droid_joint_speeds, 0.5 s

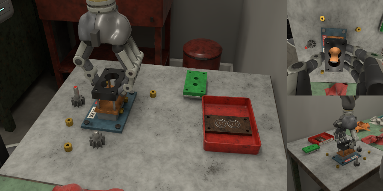R joints 5 25 8 123 -16 36 -7, 504 22 99, 1 0 -100, 99 11 1, 52, tips 0 -40 175, 30 35 178, 0 35 178, -30 35 178. Torso joints 770. Base. Camera 780 -533 512, -26 75 -60, 95 31 -3

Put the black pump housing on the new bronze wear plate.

[0.02, 0.05, 0.02, 0.00, -0.03, -0.06, 0.06, 0.76, 0.000, 0.000, 0.000, 0.000, 0.000, 0.000, 0.000, 0.000, 0.000, 0.000, 0.000, 0.000, 0.001, 0.000, 0.000, 0.000]
